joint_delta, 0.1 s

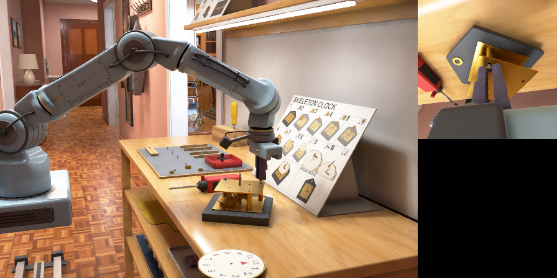R joints 29 54 4 64 -24 73 -44, 645 -294 95, 0 0 -100, -1 -100 0, 8. Torso joints 503. Base. Camera 171 -1254 387, 32 93 -19, 94 -33 0

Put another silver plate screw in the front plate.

R500502500501501495502492
